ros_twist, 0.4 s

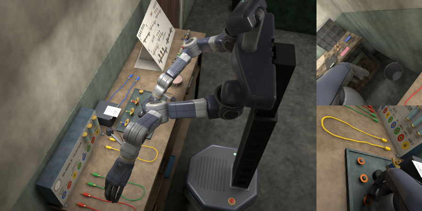R 469 50 15, 0 -1 -100, 65 76 0, 12, tips 17 28 106, 17 66 108, 6 43 74, -10 40 66, -22 39 60. L 451 611 341, 0 -1 -100, -41 -91 1, 96, tips 15 12 123, 21 -106 124, 4 -106 125, -13 -107 122, -28 -104 102. Base. Camera 166 1071 1428, 16 -61 -78, -98 -21 -3

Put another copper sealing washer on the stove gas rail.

right_twist: {linear: {x: -0.001, y: 0.000, z: -0.005}, angular: {x: 0.00, y: 0.00, z: 0.00}}
right_gripper: {position: 0.006}
right_thumb: {thumb_x: 0.000, thumb_y: -0.007, thumb_z: 0.000}
right_index: {index_x: 0.003, index_y: -0.013, index_z: 0.001}
right_middle: {middle_x: 0.000, middle_y: 0.000, middle_z: 0.000}
right_ring: {ring_x: 0.000, ring_y: 0.000, ring_z: 0.000}
right_little: {little_x: 0.000, little_y: 0.000, little_z: 0.000}
left_twist: {linear: {x: 0.000, y: 0.000, z: 0.000}, angular: {x: 0.00, y: 0.00, z: 0.00}}
left_gripper: {position: 0.096}
left_thumb: {thumb_x: 0.000, thumb_y: 0.000, thumb_z: 0.000}
left_index: {index_x: 0.000, index_y: 0.000, index_z: 0.000}
left_middle: {middle_x: 0.000, middle_y: 0.000, middle_z: 0.000}
left_ring: {ring_x: 0.000, ring_y: 0.000, ring_z: 0.000}
left_little: {little_x: 0.000, little_y: 0.000, little_z: 0.000}
cmd_vel: {linear: {x: 0.000, y: 0.000}, angular: {z: 0.000}}
